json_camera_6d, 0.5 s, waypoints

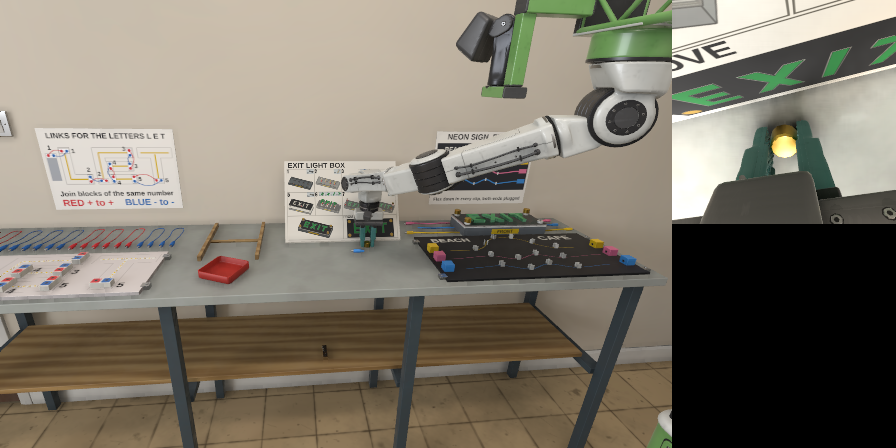R 110 66 1290, -2 93 36, 100 0 5, 24. Base. Camera 537, 2 -93 -36
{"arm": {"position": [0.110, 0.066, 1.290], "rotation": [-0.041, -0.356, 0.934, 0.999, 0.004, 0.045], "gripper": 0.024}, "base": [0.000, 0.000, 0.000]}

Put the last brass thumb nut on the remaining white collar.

{"arm": {"position": [0.112, 0.033, 1.277], "rotation": [-0.045, -0.357, 0.933, 0.999, 0.003, 0.049], "gripper": 0.000}, "base": [0.000, 0.000, 0.000]}
